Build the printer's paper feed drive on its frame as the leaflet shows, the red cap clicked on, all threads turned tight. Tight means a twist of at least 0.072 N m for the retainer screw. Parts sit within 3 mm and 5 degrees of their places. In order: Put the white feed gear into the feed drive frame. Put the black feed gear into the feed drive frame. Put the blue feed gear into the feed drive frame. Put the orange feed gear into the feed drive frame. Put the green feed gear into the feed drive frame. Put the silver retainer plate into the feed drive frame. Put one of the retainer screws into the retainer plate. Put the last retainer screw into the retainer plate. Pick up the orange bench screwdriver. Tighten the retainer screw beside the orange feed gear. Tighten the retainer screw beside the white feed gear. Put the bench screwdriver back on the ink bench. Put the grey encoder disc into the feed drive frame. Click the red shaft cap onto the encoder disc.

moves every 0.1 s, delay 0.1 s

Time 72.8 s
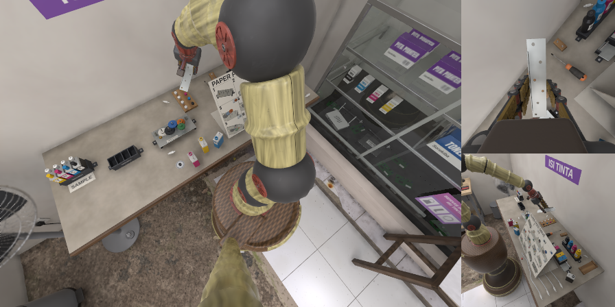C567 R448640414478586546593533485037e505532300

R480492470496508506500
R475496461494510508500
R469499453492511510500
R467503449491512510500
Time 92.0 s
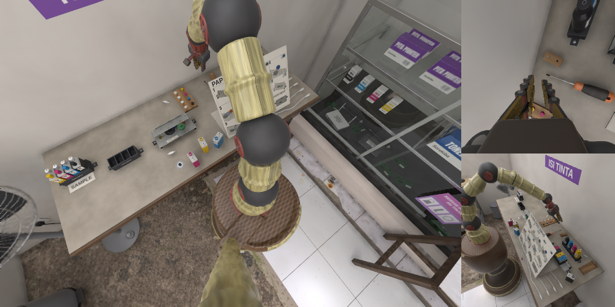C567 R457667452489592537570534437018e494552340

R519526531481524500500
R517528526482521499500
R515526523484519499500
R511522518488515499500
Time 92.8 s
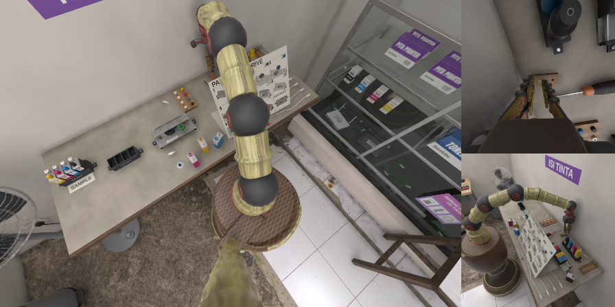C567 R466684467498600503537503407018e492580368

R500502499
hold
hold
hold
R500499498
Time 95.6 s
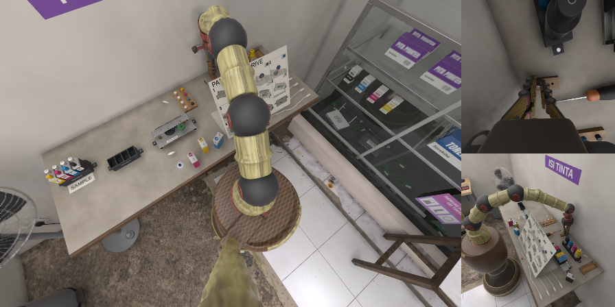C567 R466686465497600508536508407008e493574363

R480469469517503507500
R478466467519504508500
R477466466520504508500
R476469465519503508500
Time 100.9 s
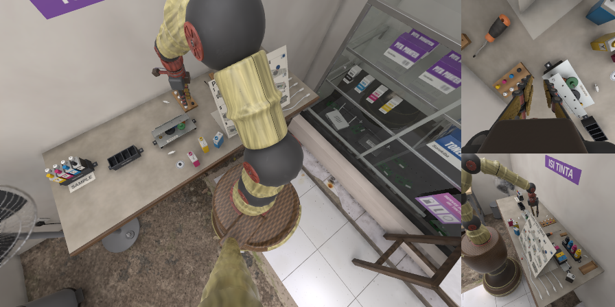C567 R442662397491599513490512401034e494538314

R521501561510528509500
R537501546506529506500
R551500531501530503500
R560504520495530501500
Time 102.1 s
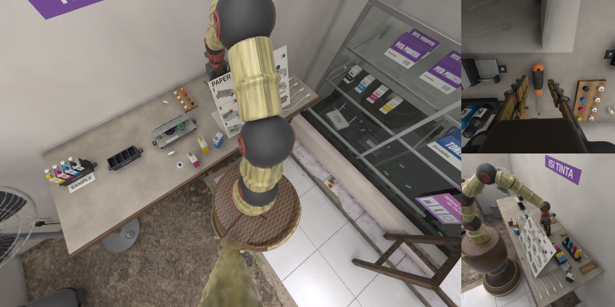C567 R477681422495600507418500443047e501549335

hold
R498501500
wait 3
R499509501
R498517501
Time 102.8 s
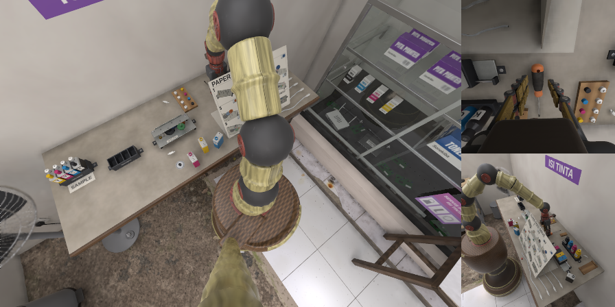C567 R477682422495600508418500443047e501550336

R498522501
R498519501500501500500
R499515499
R499510499
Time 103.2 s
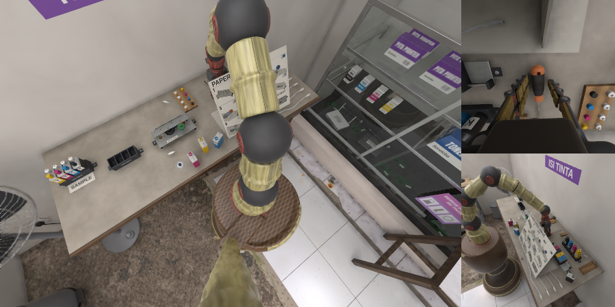C567 R477690422495600507418500443047e500553340

R499505499
hold
hold
hold
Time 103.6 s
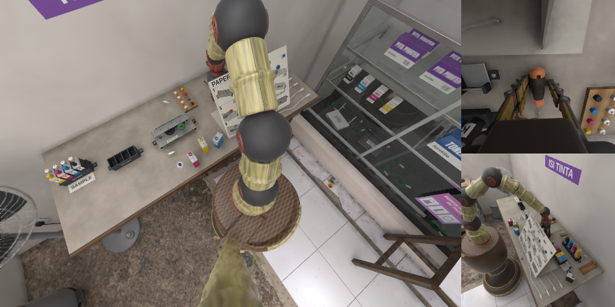C567 R477692422495600507418500443047e499554341

hold
hold
hold
hold
R498500500500500500475
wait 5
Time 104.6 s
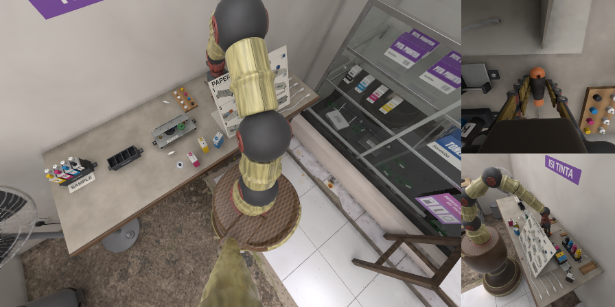C567 R477692422495600507418500443033e499554341

hold
hold
hold
hold
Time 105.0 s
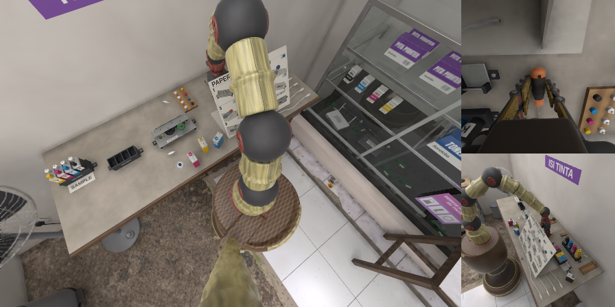C567 R477692422495600507418500443032e499554341

hold
hold
R499492500499498498508
R498483500498497495500
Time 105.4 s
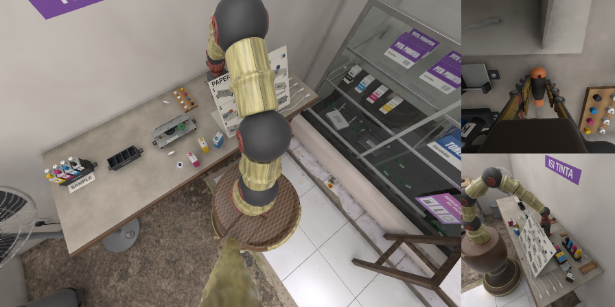C567 R477691422496600507418500443032e499554341

R497478501497494491500
R496479500496491487500
R496480501495489484500
R496480502495489483500
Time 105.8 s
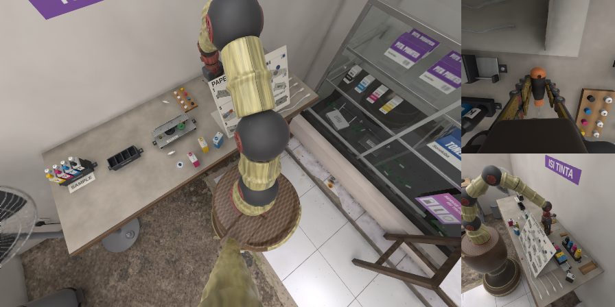C567 R476682422511599502426510434033e495553340

R496480502495489483500
R496480501495489483500
R496481500494489483500
R496482500494489483500
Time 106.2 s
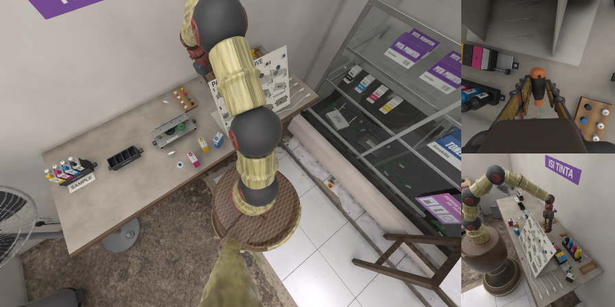C567 R476674423534594498441520422033e487555342

R496482500495489483500
R496482500495489484500
R497483499494489484500
R497484500494489483500
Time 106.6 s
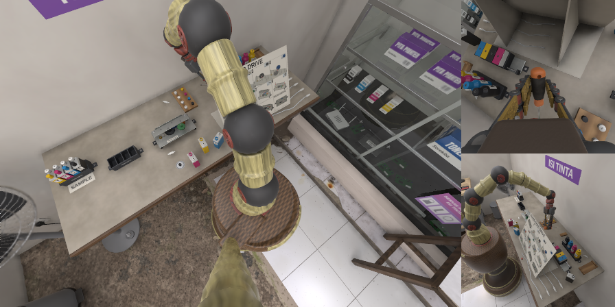C567 R475667423555583499459526412033e480559343

R497485500495489483500
R497487500495489483500
R498487499495489484500
R497488499495488484500
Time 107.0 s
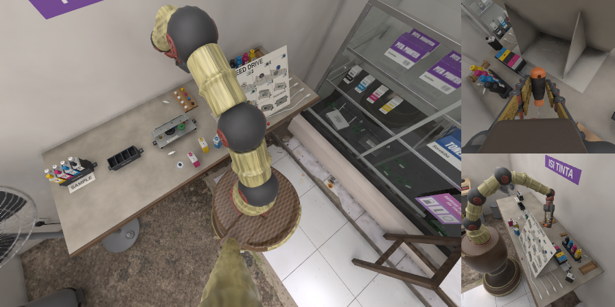C567 R474661423573568503480526406033e472563344

R498489499495488483500
R498491498494489483500
R498493499495489483500
R498494499495489484500
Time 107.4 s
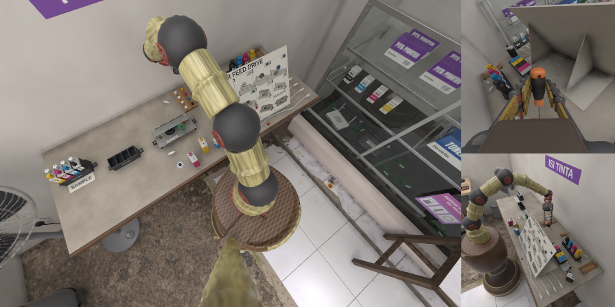C567 R474657423586550512501521402033e466567344

R498496498495489483500
R498497498495489483500
R499500498495489484500
R499501499495490485500
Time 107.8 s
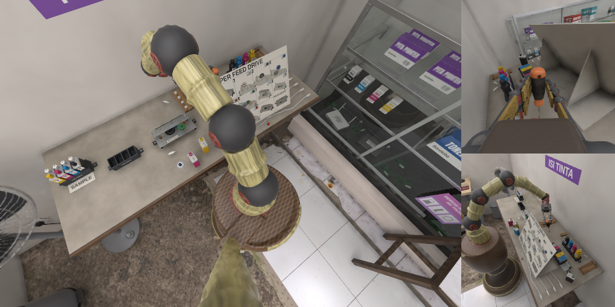C567 R473656423593530523520512403033e461572343

R499501499497494491500
hold
hold
hold
hold
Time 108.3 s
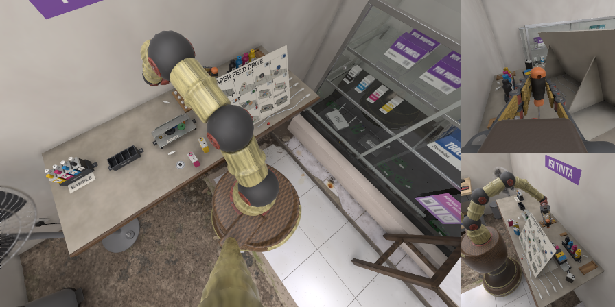C567 R473656423593523527526507404033e459573343

hold
R501499498
hold
hold
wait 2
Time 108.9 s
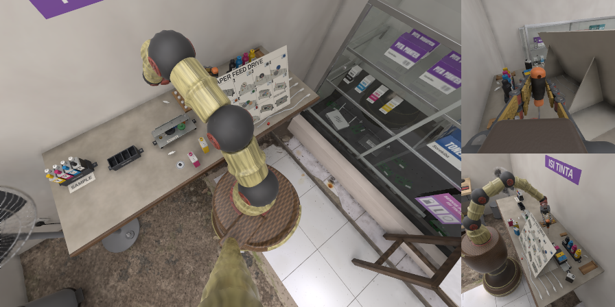C567 R473656423593523527526507404033e460573343

R500501498499497495500
R500502498497495491500
R499504498497494491500
R498503499498496494500
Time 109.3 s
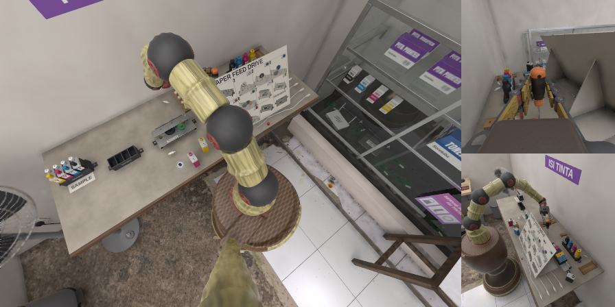C567 R474657422594517531531502405033e459574343

R499505499499498497500
R500507499499499500500
R500507499497500508500
R500506499494500515500
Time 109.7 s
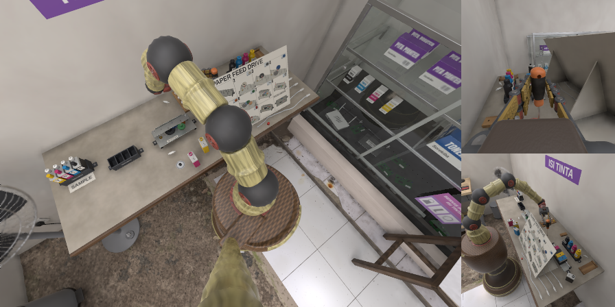C567 R473657423593516534534501406033e458575344

R500506500492500520500
R501505499491500520500
R500504499491500520500
R499504499492500520500
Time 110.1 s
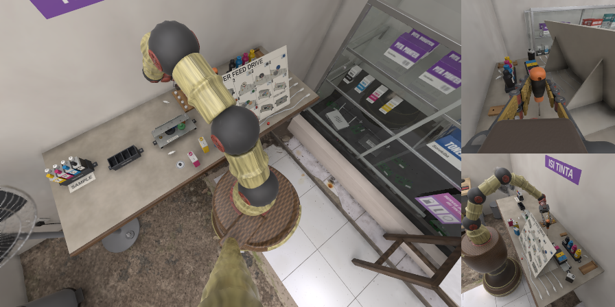C567 R474657423585543531534501406033e466563339

R499504499492500520500
R500504499492500519500
R500504499492500519500
R500503499492501519500
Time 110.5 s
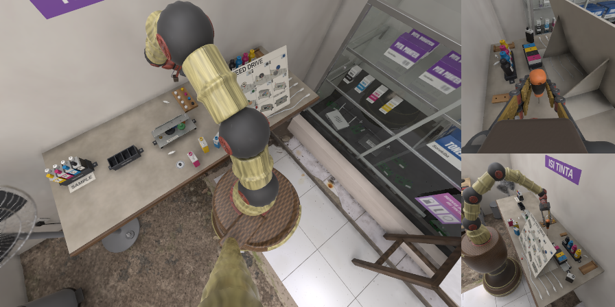C567 R474657423569567526534501406033e475554335

R500503499492501520500
R500503500493500519500
R500503500493500519500
R500504499493500519500
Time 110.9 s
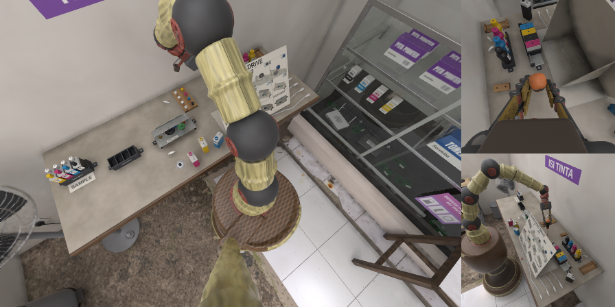C567 R474657423549585518534501406033e485547332

R500504500493500519500
R501504500493500519500
R501504500492501519500
R501504499492501520500
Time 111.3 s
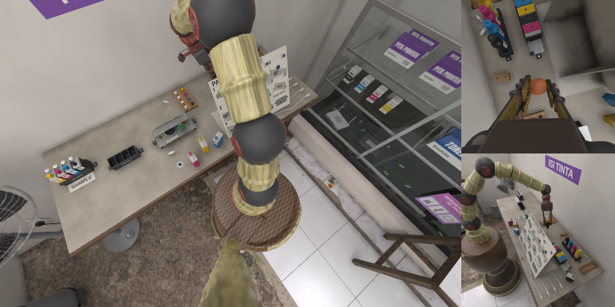C567 R475657424524597510534501406033e493543331

R501504499492500520500
R501504499493500518500
R500504499495500512500
hold
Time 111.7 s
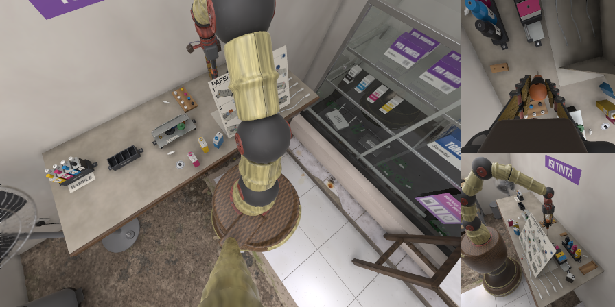C567 R475657424501600501534501406032e500542332

hold
hold
R498493499499498500490
R498482498499493500500
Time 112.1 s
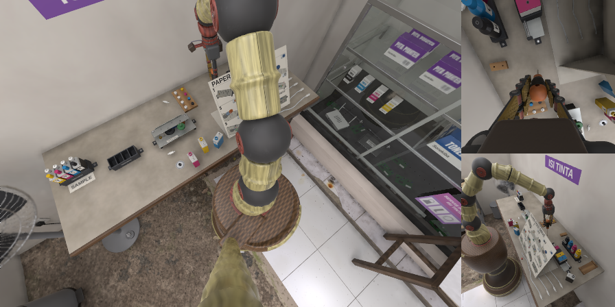C567 R475657423500600500535500406032e500542332

R495471496500478500500
R492469492500463499500
R490467490500452499500
R489466490500446500500
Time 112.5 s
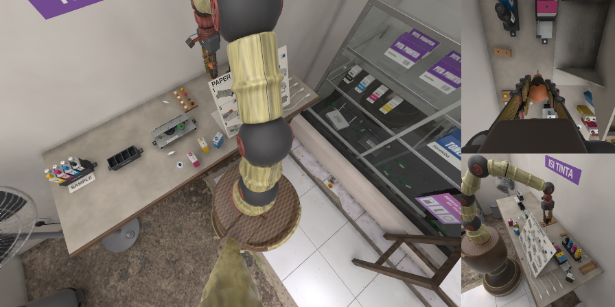C567 R473644420500600501573500432032e501538326

R488467489499443500500
R487470487499443500500
R484477484499443499500
R480485480500443500500
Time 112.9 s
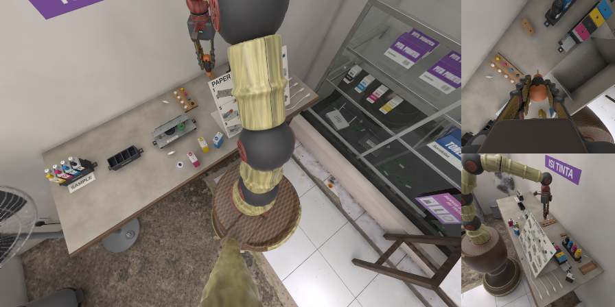C567 R468632415500600500600500506031e501535319

R477493476500443500500
R476498474499443500500
R476500474499443499500
R475502474499443499500
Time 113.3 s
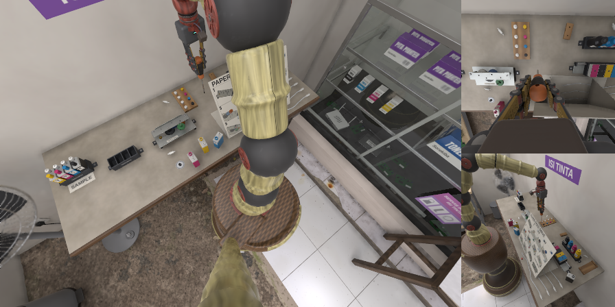C567 R460630405500600500565500576031e500532313

R475502474499443500500
R476503474499443500500
R476503475499443500500
R476503475499443500500
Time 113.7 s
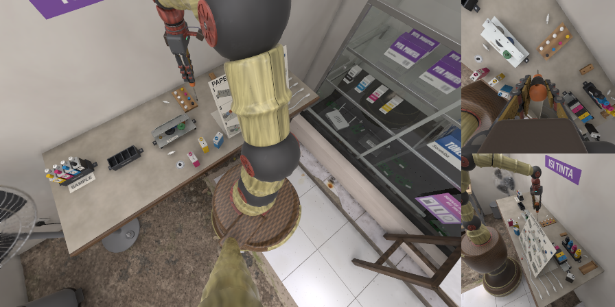C567 R451631394501600500489500599031e499531308

R476503475499443500500
R477503476499445501500
R479503478499450501500
R482503481500456500500
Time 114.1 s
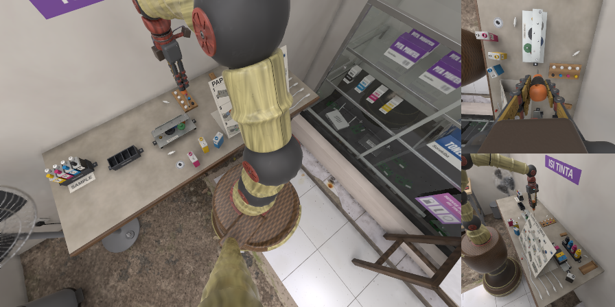C567 R442632384500600500423500564031e498531304

R485503485500463500500
R488504488500471500500
R492507492499483500500
R495510496499492500500
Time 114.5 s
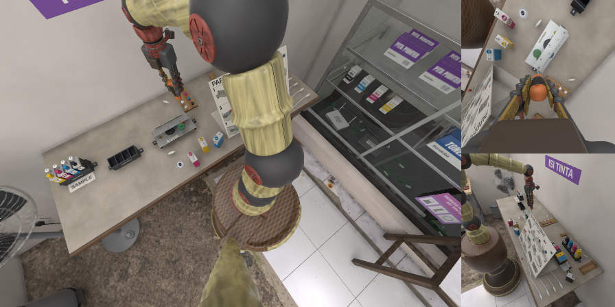C567 R438634379500600500404500527031e497530302

R497508499
R498504500
hold
hold
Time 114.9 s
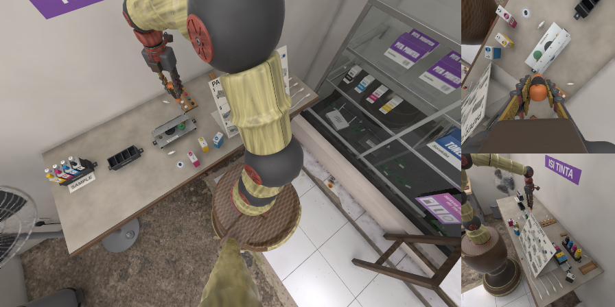C567 R438636379500600500403500525031e497531303

hold
hold
R497501501
R497501501
R497501501
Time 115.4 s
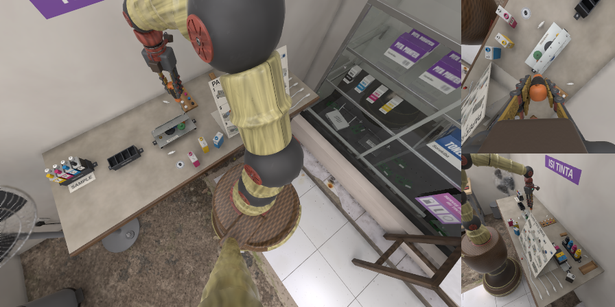C567 R437636379500600500403500525031e496531303

hold
hold
R498502500500486500500e501497504
R498503500500471500500
